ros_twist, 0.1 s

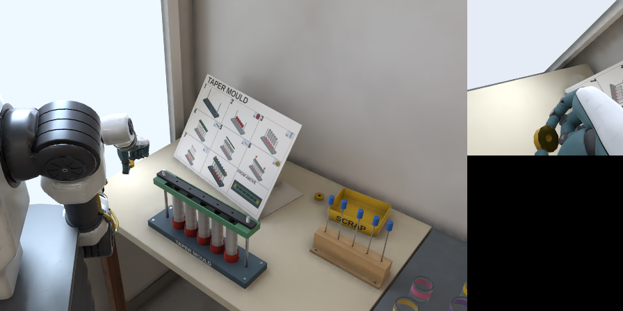R 538 -237 894, 0 1 -100, 96 -28 0, 14, tips 17 26 106, 17 66 108, 6 44 64, -10 43 57, -22 41 52. Base. Camera -649 -319 1729, 81 -15 -56, -17 -98 1

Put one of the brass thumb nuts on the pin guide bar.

twist: {linear: {x: -0.124, y: -0.103, z: 0.148}, angular: {x: -0.01, y: -0.03, z: -0.44}}
gripper: {position: 0.000}
thumb: {thumb_x: 0.000, thumb_y: 0.000, thumb_z: 0.000}
index: {index_x: 0.000, index_y: 0.000, index_z: 0.000}
middle: {middle_x: 0.000, middle_y: 0.010, middle_z: -0.008}
ring: {ring_x: 0.001, ring_y: -0.001, ring_z: -0.010}
little: {little_x: 0.000, little_y: 0.000, little_z: 0.000}
cmd_vel: {linear: {x: 0.000, y: 0.000}, angular: {z: 0.00}}
